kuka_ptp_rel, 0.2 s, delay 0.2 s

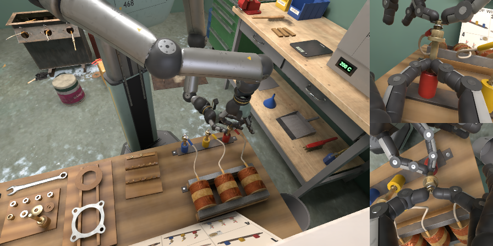R joints 67 -15 -88 48 -81 -20 111, 482 139 123, -3 0 -100, 76 65 -2, 4, tips 0 -12 129, 23 78 145, 0 9 131, -23 87 142. L joints -2 19 -62 57 65 35 145, 462 145 63, 94 -28 19, -30 -95 10, 0, tips 0 7 144, 23 -93 137, 0 -6 148, -23 -93 137. Torso joints 895. Base. Camera 728 -372 762, -46 44 -77, 67 74 3

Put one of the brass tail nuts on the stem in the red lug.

R: PTP_REL {A1 1.36, A2 -0.02, A3 -2.35, A4 0.79, A5 0.76, A6 2.60, A7 1.31}
R: GRIP(2.8)
R: SET_thumb({thumb_x 0.0, thumb_y -7.0, thumb_z 3.1})
R: SET_middle({middle_x 0.0, middle_y 10.9, middle_z 6.1})
R: SET_ring({ring_x 0.0, ring_y 0.0, ring_z 1.0})
L: GRIP(0.3)
